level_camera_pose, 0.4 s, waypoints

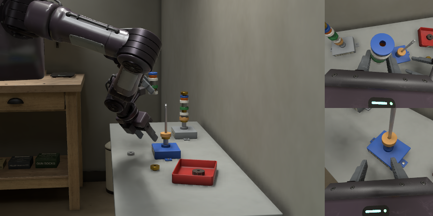R -52 390 1590, 43 71 56, 79 0 -61, 54. L -37 249 1741, 70 71 -12, -17 0 -99, 34. Base. Camera 467, 0 18 98, 100 0 0
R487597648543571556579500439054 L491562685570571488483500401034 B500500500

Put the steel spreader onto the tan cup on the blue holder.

R471602655543571556579500439048 L491562686570571488483500401000
